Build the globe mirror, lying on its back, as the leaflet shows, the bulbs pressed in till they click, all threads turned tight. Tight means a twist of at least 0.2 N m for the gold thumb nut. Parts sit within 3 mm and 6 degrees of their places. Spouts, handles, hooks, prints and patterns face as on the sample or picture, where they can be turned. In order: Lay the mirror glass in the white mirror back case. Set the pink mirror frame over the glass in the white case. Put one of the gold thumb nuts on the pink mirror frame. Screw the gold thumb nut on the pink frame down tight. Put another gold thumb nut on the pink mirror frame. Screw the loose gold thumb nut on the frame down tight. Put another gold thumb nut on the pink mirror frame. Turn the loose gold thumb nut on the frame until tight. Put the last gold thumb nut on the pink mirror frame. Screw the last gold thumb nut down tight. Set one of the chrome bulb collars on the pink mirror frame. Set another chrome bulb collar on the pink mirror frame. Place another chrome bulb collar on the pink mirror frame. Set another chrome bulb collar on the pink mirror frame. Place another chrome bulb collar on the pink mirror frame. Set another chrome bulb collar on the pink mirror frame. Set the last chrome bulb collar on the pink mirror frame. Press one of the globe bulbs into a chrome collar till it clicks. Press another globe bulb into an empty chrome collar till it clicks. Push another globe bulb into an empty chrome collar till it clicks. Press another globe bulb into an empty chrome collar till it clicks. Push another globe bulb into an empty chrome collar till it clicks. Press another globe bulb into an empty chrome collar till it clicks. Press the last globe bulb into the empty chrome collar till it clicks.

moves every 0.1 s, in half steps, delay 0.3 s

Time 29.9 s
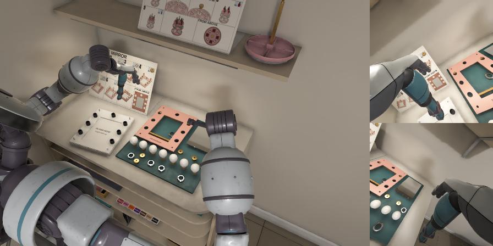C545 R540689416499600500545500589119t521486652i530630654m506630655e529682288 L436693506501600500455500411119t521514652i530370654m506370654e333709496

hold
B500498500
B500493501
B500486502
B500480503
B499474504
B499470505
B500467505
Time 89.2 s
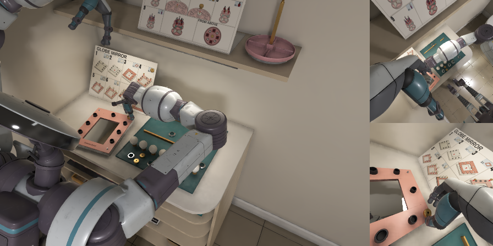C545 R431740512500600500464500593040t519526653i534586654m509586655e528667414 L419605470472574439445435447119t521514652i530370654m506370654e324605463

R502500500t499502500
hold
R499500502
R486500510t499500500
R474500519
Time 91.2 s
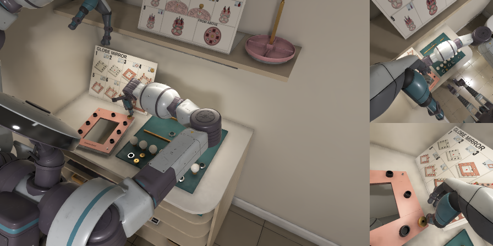C545 R431741519500600500464500593031t519535652i534586654m509586655e524669417 L419605470472574439445435447119t521514652i530370654m506370654e324606463

R495502474t503493502
R486502477t504494502
R479502481t505496501
R474500488t506500500
R472500497t504503500
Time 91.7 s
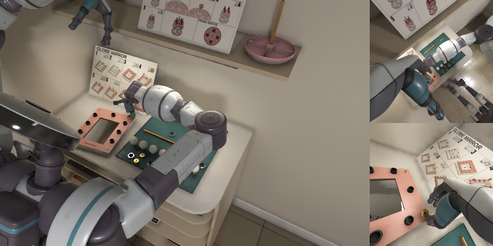C545 R433740514500600500464500593037t517529653i534586654m509586655e528668414 L419605470472574439445435447119t521514652i530370654m506370654e324605463

R474500505t503505499e481494515
R478500512t502506499
R484500519t500506499
R490502523t499508499
R498500525t498508499
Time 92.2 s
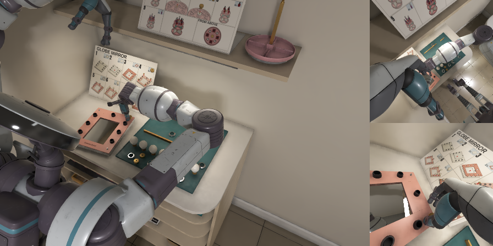C545 R426741511500600500464500593042t524524654i534586654m509586655e526668416 L419605470472574439445435447119t521514652i530370654m506370654e324605463

R506500525t496507499
R514500523
R521502517t494502500
R523500510t494500500
R526500504t496497500e512492491
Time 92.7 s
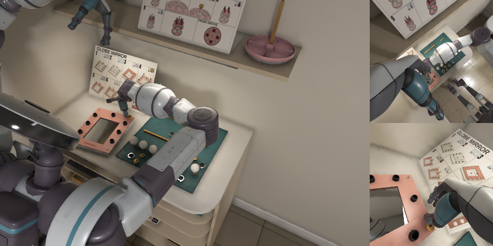C545 R424741517500600500464500593034t526532653i534586654m509586655e522668419 L419605470472574439445435447119t521514652i530370654m506370654e324605463

R524500496t497496500e514494490
R522500488t499494501e517498487
R516502481t501496501
R511500479t503494501
R502502475
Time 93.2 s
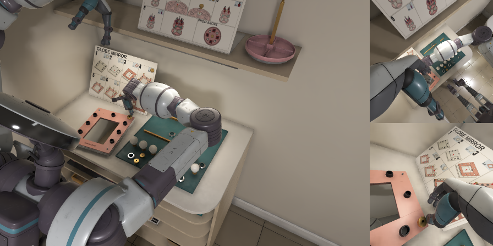C545 R431741518500600500464500593032t519534652i534586654m509586655e524668417 L419605470472574439445435447119t521514652i530370654m506370654e324605463

R495502474t504496501
R486502477t505497501
R480500480t506498501
R489500480t506500500
R499500480t505502500
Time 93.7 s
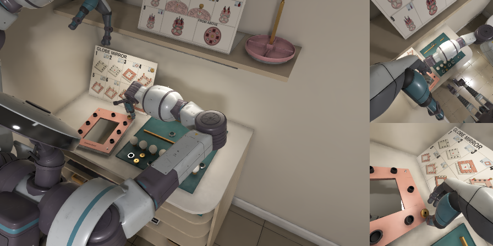C545 R433741513500600500464500593037t518528653i534586654m509586655e528668414 L419605470472574439445435447119t521514652i530370654m506370654e324605463

R504500484t502503500
Rt498502500
hold
hold
R485500512t499501500e487492512
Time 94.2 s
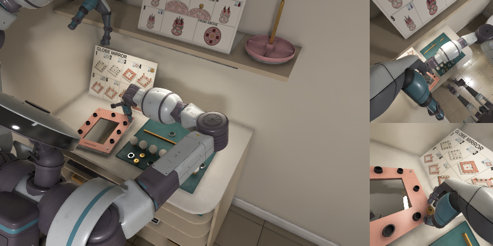C545 R431741508500600500464500593038t524528654i534586654m509586655e530668412 L419605470472574439445435447119t521514652i530370654m506370654e324605463

R470500520
R470500520
R475500517t500504499
R485500520t500507499
R490500523t499509498
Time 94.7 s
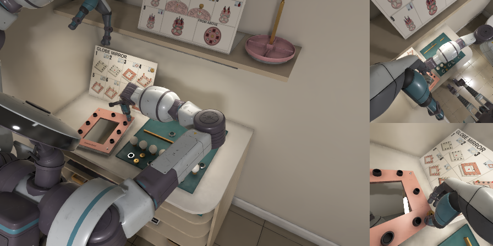C545 R427741511500600500464500593041t521525654i534586654m509586655e527668415 L419605470472574439445435447119t521514652i530370654m506370654e324606463

R499500527t498509498
R507500527t497508498
R514500523t495505499
R521500519t494502500e503496497
R523500510t496499501
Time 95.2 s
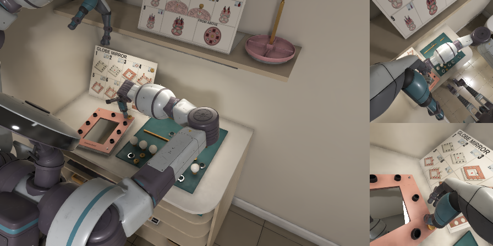C545 R424741516500600500464500593035t525531653i534586654m509586655e522668419 L419605470472574439445435447119t521514652i530370654m506370654e324606463

R524500504t499496501
R521502495t500495501
R520500489
R518500481t501494501
R512502476t502493501
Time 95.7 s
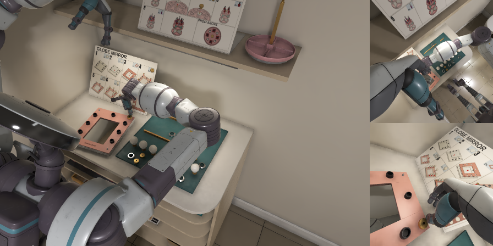C545 R430741519500600500464500593032t519534653i534586654m509586655e523668418 L419605470472574439445435447119t521514652i530370654m506370654e324605463

R501502473t503492501
R495500474t503492501e510494491
R486500477t504494501e503492497
R479500483t505497501
R474502488t505501500
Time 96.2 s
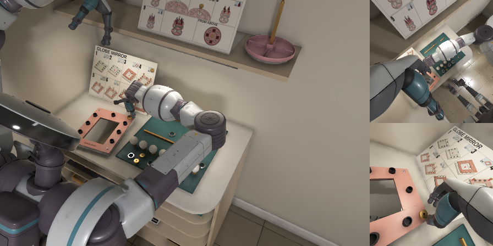C545 R433741515500600500464500593035t518531653i534586654m509586655e528669414 L419605470472574439445435447119t521514652i530370654m506370654e324605463

R474500496t503503500
R474500505t503506499
R478500512t501506499
R484500519t500507499
R490500523t498508499
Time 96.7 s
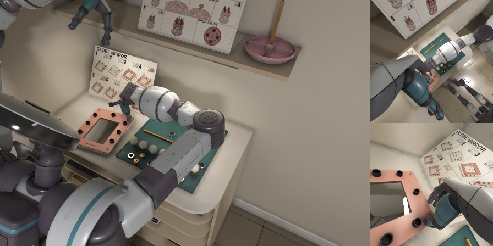C545 R427741511500600500463500593042t523524654i534586654m509586655e527668415 L419605470472574439445435447119t521514652i530370654m506370654e324605463

R498500525
R507500527t496507499e491496506
R514500523
R520500520t494502499
R523500510t495499500
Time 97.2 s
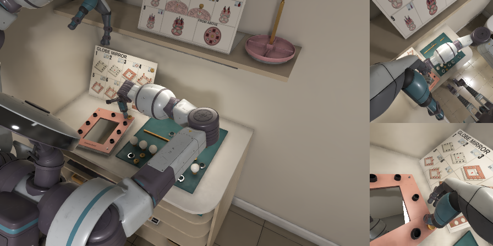C545 R424741516500600500464500593035t526530653i534586654m509586655e522669419 L419605470472574439445435447119t521514652i530370654m506370654e324605463

R526500504t498497500
R524500496t499495501
R522500488t500495501
R516500481t500494501
R510502477t501493501
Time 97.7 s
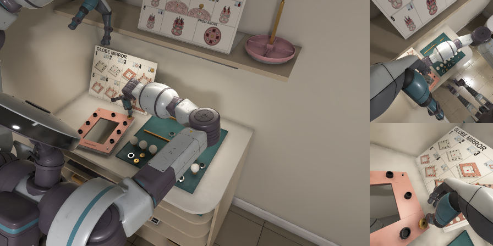C545 R430741519500600500464500593032t520534652i534586654m509586655e523669418 L419605470472574439445435447119t521514652i530370654m506370654e324605463

R501502473t502492502e513492488
R495500474
R486498477t504495501
R482502478t505498500
R488502478
